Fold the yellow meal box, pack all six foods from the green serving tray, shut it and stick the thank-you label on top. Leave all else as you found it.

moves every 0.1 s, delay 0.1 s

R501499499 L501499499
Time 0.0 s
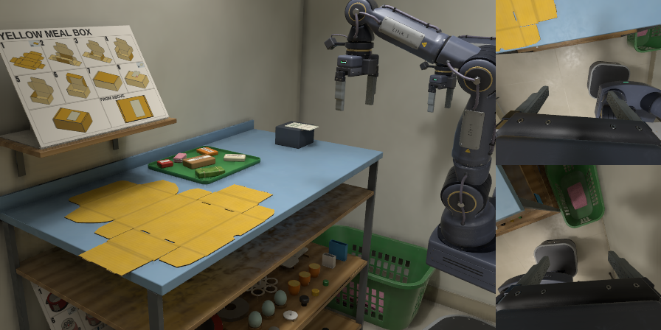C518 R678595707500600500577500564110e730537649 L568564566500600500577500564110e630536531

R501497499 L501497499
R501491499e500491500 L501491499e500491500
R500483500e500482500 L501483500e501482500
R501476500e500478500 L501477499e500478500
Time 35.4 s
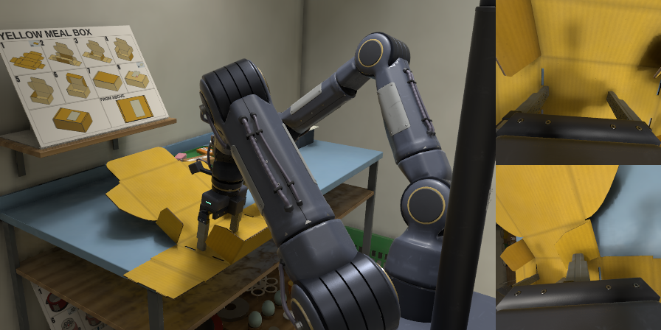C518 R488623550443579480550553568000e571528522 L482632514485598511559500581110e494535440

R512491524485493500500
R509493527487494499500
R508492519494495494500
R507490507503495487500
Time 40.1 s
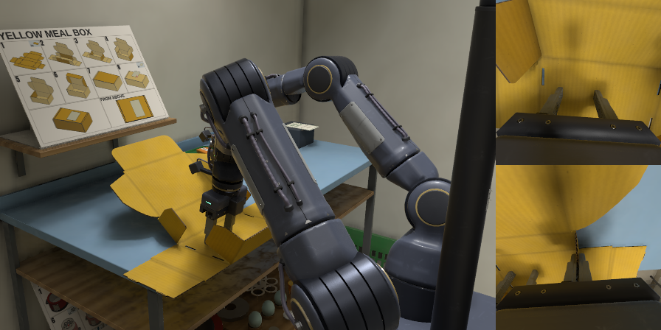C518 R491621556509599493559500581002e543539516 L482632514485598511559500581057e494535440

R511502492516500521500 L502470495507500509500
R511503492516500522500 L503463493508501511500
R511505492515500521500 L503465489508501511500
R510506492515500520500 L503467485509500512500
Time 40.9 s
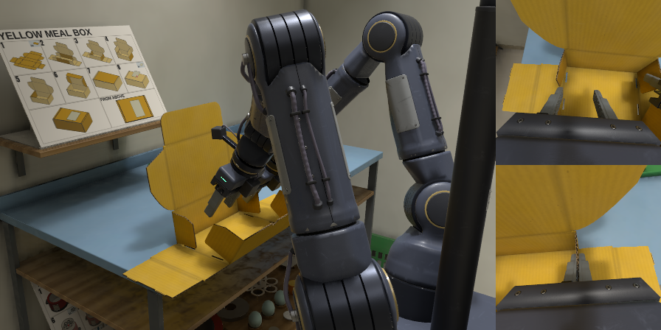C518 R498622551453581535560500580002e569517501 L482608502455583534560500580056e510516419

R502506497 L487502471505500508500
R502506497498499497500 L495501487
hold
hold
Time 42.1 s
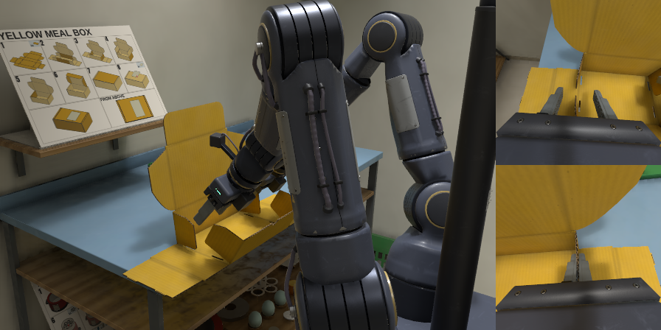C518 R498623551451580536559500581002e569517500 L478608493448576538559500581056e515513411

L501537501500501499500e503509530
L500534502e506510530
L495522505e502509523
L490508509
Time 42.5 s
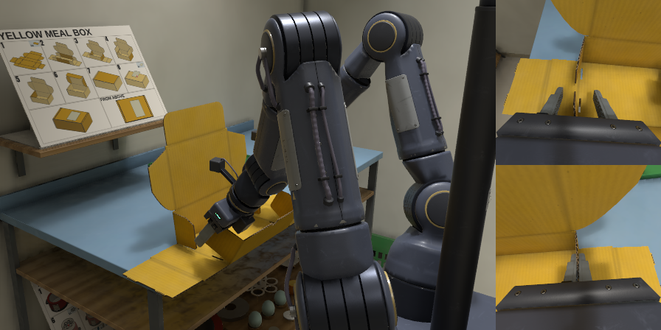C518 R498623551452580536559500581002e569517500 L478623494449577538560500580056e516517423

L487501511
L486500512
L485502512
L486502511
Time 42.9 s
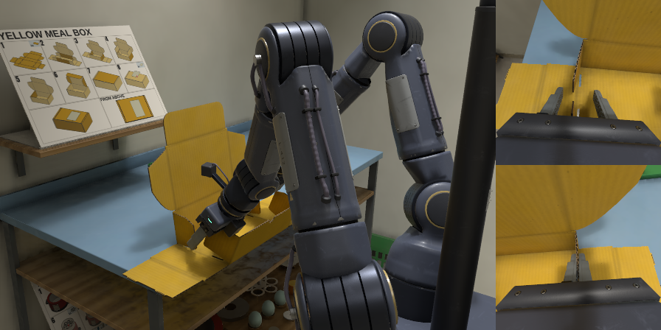C518 R498623551451580536559500581002e569517500 L472625499449577538560500580056e514519428

L492501507
hold
hold
hold
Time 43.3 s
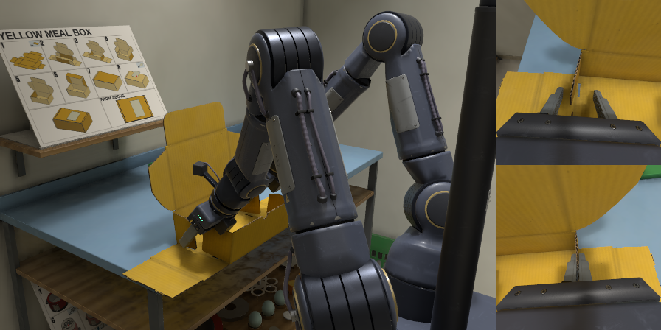C518 R498623551451580536559500581002e569517500 L469626502449577538560500580056e511521430

L501500499501500500460
L500500499501500500460
L500500499500500501460
L500500499500500501460
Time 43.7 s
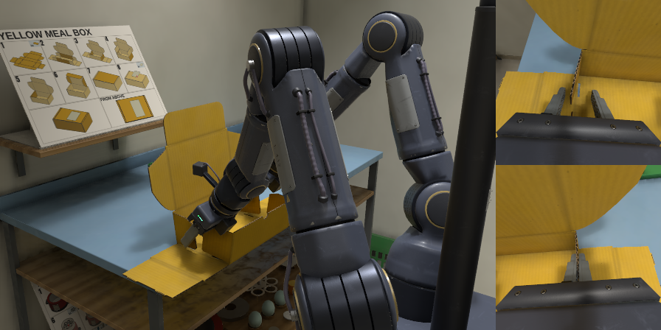C518 R498623551451580536559500581002e569517500 L469626502449577539560499580041e512521430

L501500500500500500466
hold
hold
hold
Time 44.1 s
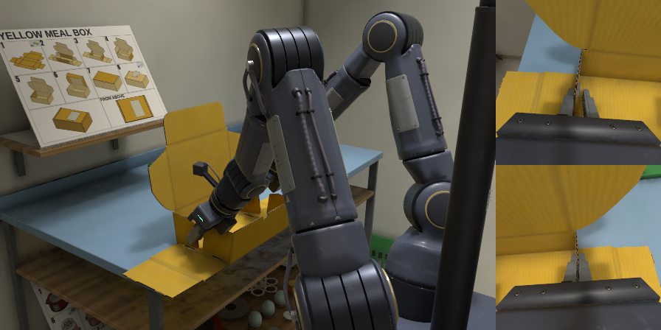C518 R498623551451580536559500581002e569517500 L469626502449577538560500580008e512521430

hold
hold
L501501500
L501504500
L501505500
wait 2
R501506497498500497540
R501506497498500497540
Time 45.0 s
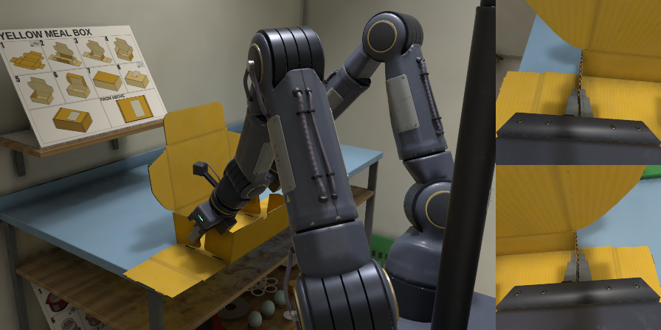C518 R499623551451580536559500581002e569517500 L469626502449577538560500580002e512521431

R501506497498499497540
R501506497498499497540
R500500500499500499540
R501499500499500499527
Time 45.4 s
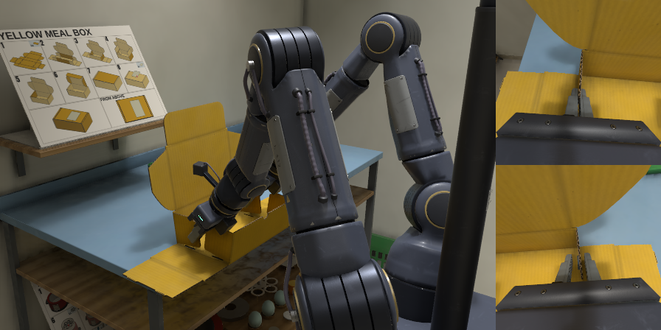C518 R499624550453581534559500581029e568517500 L469626502449577538560500580002e512521430

hold
R500499499500500500500
hold
R500499499
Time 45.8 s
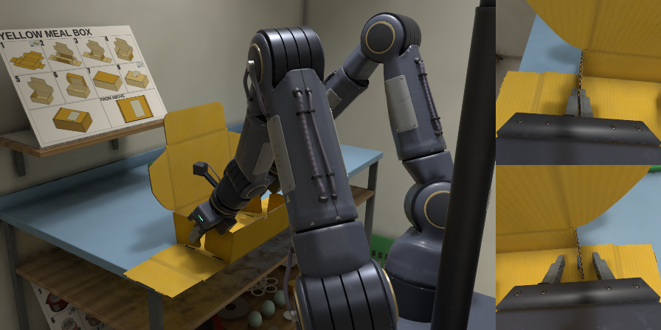C518 R499624550454582534559500581056e568517501 L469626502449577538560500580002e512521430

R502491499497500496500
R507476499492500488500
R518468501487500485500
R528472503483499487500
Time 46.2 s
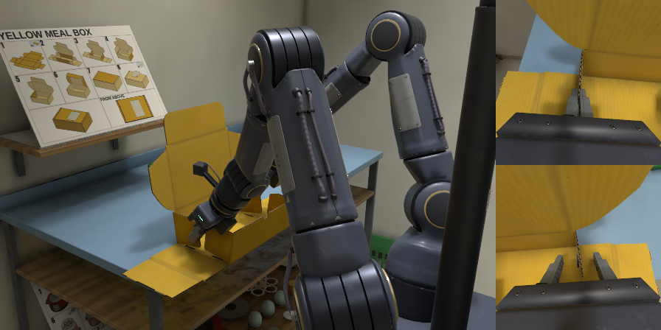C518 R500620550460587529559500581056e572516501 L469626502449577538560500580002e512521430

R538485507481498494500
R548498512480498502500
R555507515479499506500
R555509515480499507500
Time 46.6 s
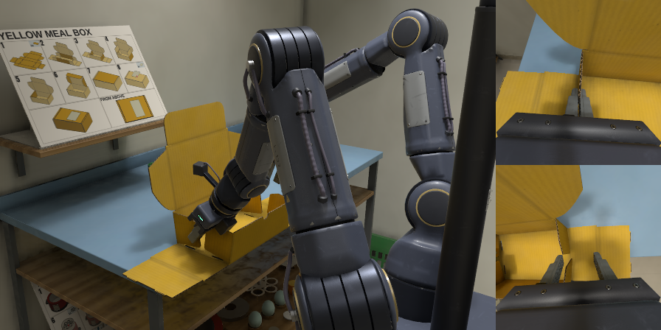C518 R516613554468595503558517580056e584517506 L469626502449577538560500580002e512521430

R553511515481499509500
R551516513484501512500
R542525508489505516500
R533535501496510521500
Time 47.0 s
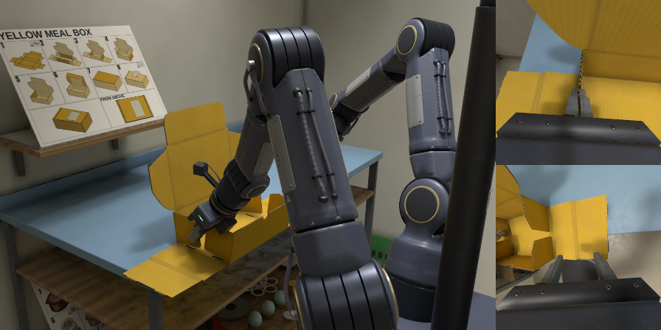C518 R539618560455586477553546571056e590521515 L469626502449577538560500580002e512521430

R524541498501513523500
R519544499503514522500e513528533
R507540505502511516500
R490533512
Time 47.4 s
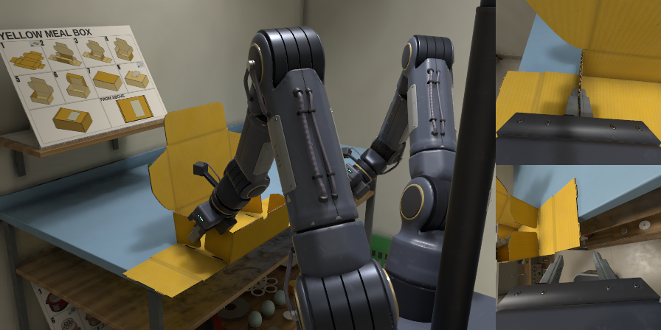C518 R551636561426565486545565561056e596531528 L469626502449577538560500580002e512521430

R483516514501501502500
R486495511
R491477506
R494463500
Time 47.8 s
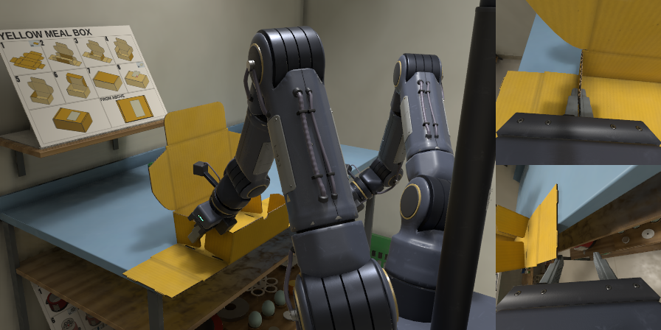C518 R546643566421560490543568560056e595539536 L469626502449577538560500580002e512521430

R493457493500499499500
R489456488499499498500
R484458486499497497500
R479461485499496496500
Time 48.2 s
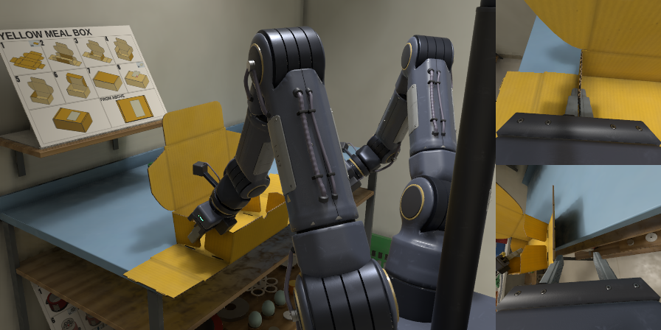C518 R543626564422561489544567560056e596527524 L469626502448577538559499581002e512521430

R472464485499495494500
R467470485499494492500
R463475484499493490500
R461480483500493489500
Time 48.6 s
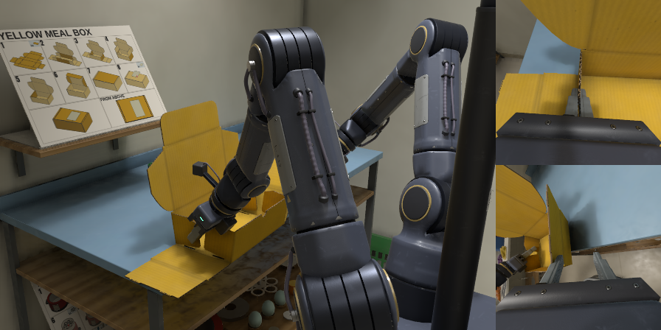C518 R532611559429568483546563562056e596520513 L468626502448577537557500582003e512521431

R462487482500494488500
R464492481500494488500
R467497477500494489500
R475503478502496490500
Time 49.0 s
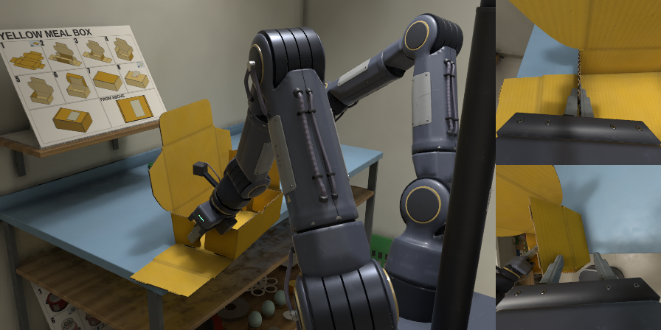C518 R516604552444579477550554568056e591519511 L469626502449577538559500581003e512521431

R479508479505497490500
R482516481509498489500
R486522487512500490500
R488526494514501492500
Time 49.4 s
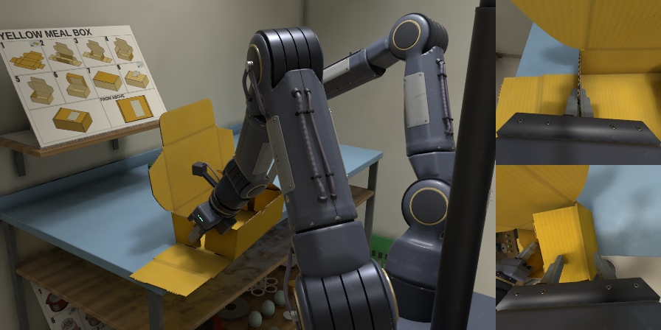C518 R507608543458589481554541574056e584518510 L469626502449577538559499581003e511521430

R489526501516501494500
R487525504517501496500
R486525506517501498500
R486526508518501498500
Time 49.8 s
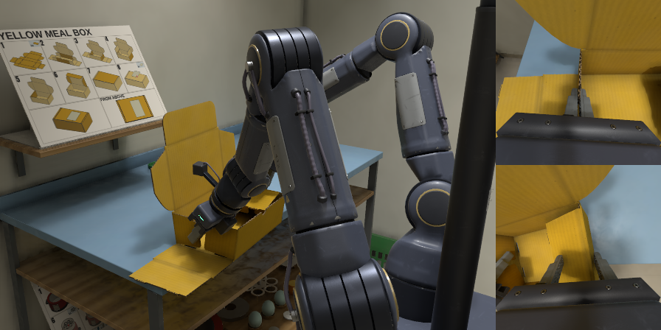C518 R502618544467594504558517579056e575518507 L469626502449577537558500581003e511521431

R486526507514501499500
R491524505507501500500
R496524502
R498522499
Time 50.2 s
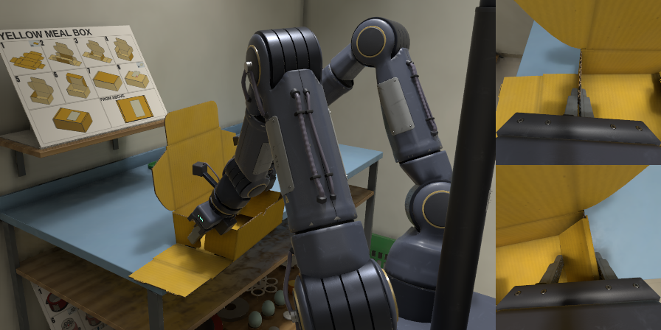C518 R496628547470593522560500580057e563520504 L469626502449578537559500581003e511521430

R500517499
R500519498
R500516498500500501500
R500511498
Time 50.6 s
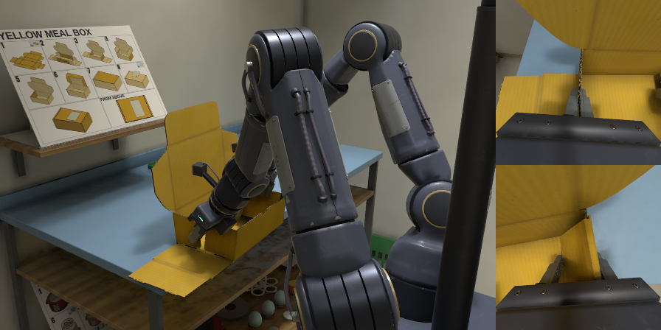C518 R496631547471593522559499580057e560522505 L469626502449578537559500581003e511521431

R499508499
R499508499
hold
hold
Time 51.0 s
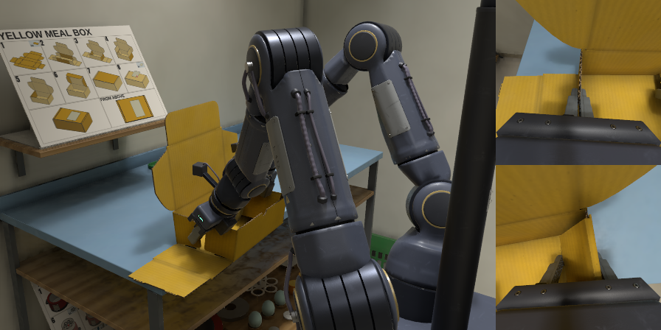C518 R496631547471593522559499581057e560522505 L469626502449578537559500581003e511522431

hold
hold
R499503500501501502490 L500503500501502501540
R500499501501501502490 L500503500501502501540
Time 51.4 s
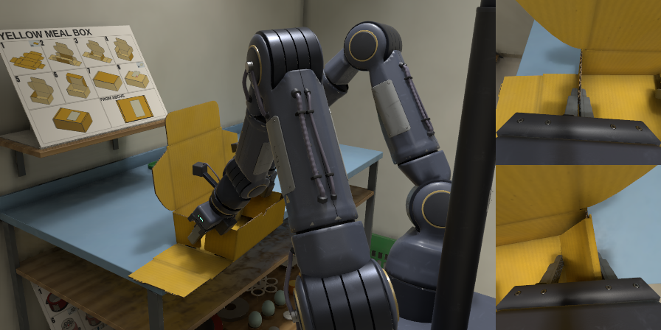C518 R496631547471593522559499581057e561522505 L469626502449578537559500581003e511521431

R505499508501501503490 L500503500501501501540
R510500514 L500503500501501501540
R509502511501500501490 L500502500502501502540
R505503506501500501460 L499502499501501502530
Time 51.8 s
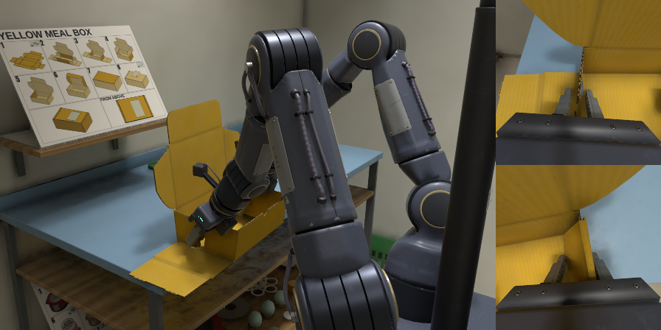C518 R498630550470593522560500580047e563521506 L469627502449577538559499581033e511522431

R503504503500500500460
R503505502500500500460
R503505502
R502505501500499501490
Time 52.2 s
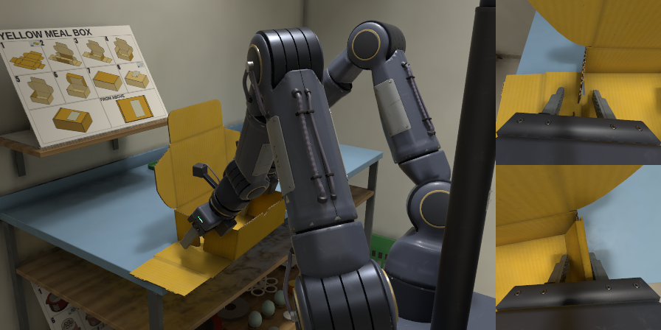C518 R499630551471593522560500580031e563521506 L469627502449577538560500580056e511521431

R500505499501500501490
R500505500502502500491
R499505499502502500492
R501506501502502500478
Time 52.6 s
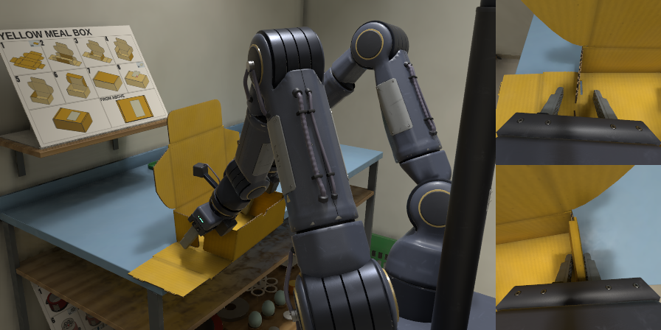C518 R499630551469593520558502581018e565522508 L469627502449577538560500580056e511521431

R500505499502502500500 L500502500
hold
hold
hold
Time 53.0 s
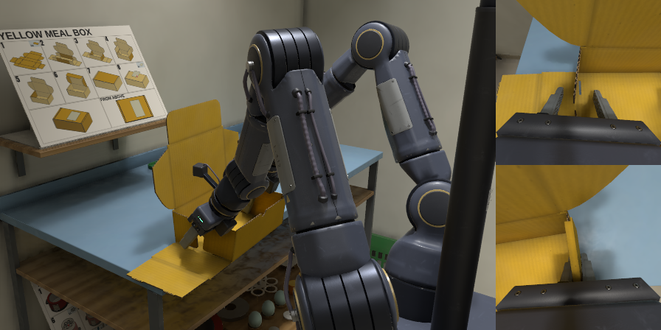C518 R499630551468593520557502582010e565522509 L469627502449577538560500580056e511521431

R500508499502503499514 L501490497497499496500e481498486
R500510499 L502479495493499491500e465496471
R500512498 L502471491491500487500
R500514498 L505468486490501483500
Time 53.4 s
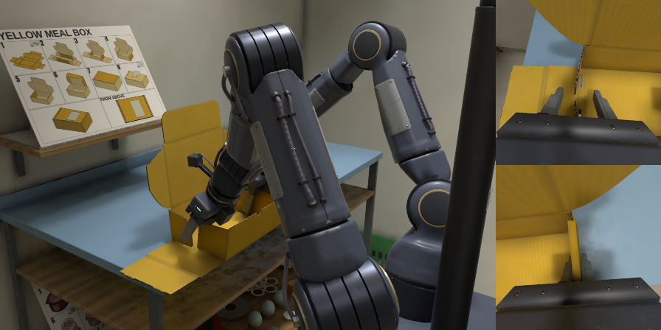C518 R499631551471593521558500581009e564522508 L469621500457584532559500580056e504521425

R501516498502502502497 L505469479492501480500
R501516499 L501485463500502479500
R502517499 L497502449509503480500
L495509445513502482500
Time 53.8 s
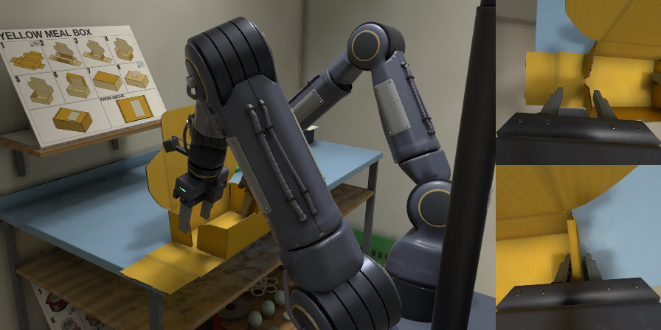C518 R499631551470593520559501581024e563522509 L470612488484594529560486579056e493519407

L495509448513502483500
R502514500 L496511452513501485500
R503510500 L498514455513499487500
R503508500 L501516462513498491500
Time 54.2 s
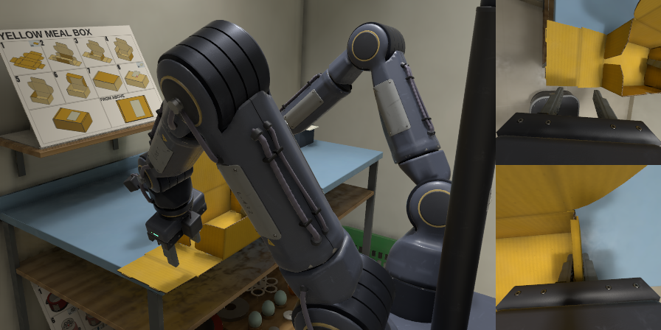C518 R498631551470593520559502581015e563522509 L468617466507588547554457572056e489520382

L504519475512496498500
L507522483511494502500
L508523486511493504500
R502508500 L508525486511493505500
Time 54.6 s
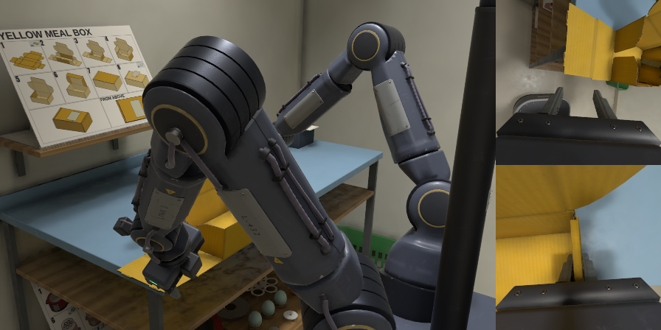C518 R498631551470593520559501581014e563522509 L470626455505577563548443566056e488523370

L508526486511492505500
L507525487511492505500
L505524489511492505500e475576446
L493523500508494504500
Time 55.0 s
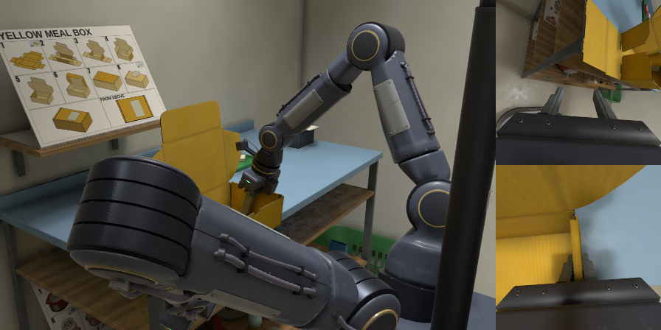C518 R498631551470593520559501581014e563522509 L473637450492566575545435561056e475545348

L480522512505497502500
L476513515
L479500513
L489481508
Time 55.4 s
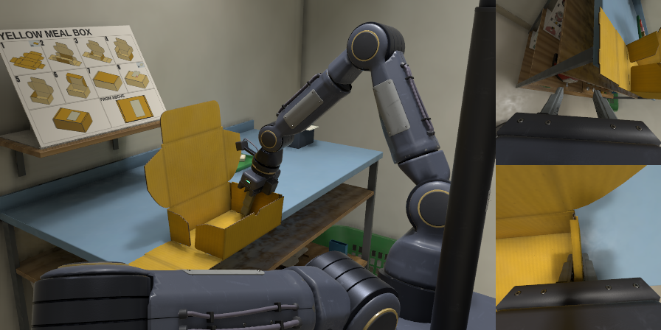C518 R498631551470593520559501581014e563522508 L465644454488560579544432559056e466565343

L497464506
L504456508499500500500
R502508500 L508456513499501499500
L509458519498503498500
